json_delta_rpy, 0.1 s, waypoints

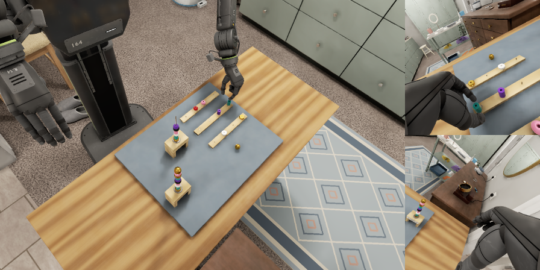R 498 -217 448, 0 0 -100, 100 0 0, 81, tips 13 -10 103, 18 89 104, 3 90 105, -11 90 102, -24 88 86. L 447 326 67, 4 -31 -95, -99 -15 0, 13, tips 13 -21 105, 13 -58 106, 6 -36 62, -8 -34 55, -18 -32 50. Base. Camera 873 -192 892, -36 35 -87, 61 79 7

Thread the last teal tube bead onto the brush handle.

{"right": {"position": {"x": 0.0, "y": 0.1, "z": 0.0}, "rotation": {"roll": 0.0, "pitch": -0.1, "yaw": 0.0}}, "left": {"position": {"x": 14.8, "y": 5.6, "z": -15.8}, "rotation": {"roll": -0.3, "pitch": -0.1, "yaw": -0.5}, "grip": 0.17, "thumb": {"thumb_x": -0.1, "thumb_y": -0.1, "thumb_z": 0.0}, "index": {"index_x": -0.1, "index_y": -0.8, "index_z": 0.0}, "middle": {"middle_x": 0.0, "middle_y": -0.1, "middle_z": 0.2}, "ring": {"ring_x": -0.1, "ring_y": 0.2, "ring_z": -0.6}, "little": {"little_x": 0.3, "little_y": -0.2, "little_z": -0.8}}, "base": {"forward": -0.3, "left": -0.1, "turn_left": 0.0}}
